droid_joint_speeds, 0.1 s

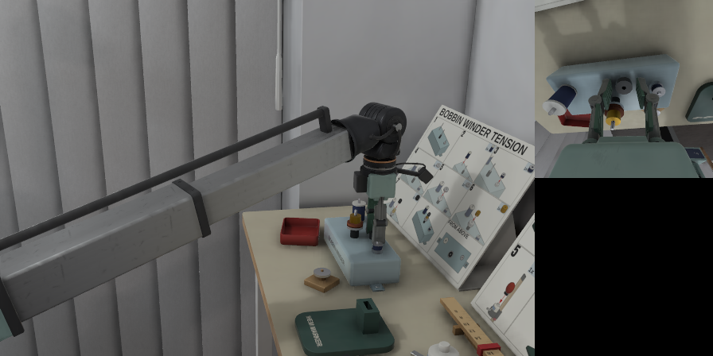R joints -34 102 283 285 0 -102 -152, 887 558 73, 0 0 -100, 9 -100 0, 40. Torso joints 374. Base. Camera 694 -557 576, -2 94 -33, 100 2 0

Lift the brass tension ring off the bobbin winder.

[-0.02, 0.06, -0.041, -0.041, -0.09, 0.36, -0.18, 0.58, 0.000, 0.000, 0.000, 0.00]
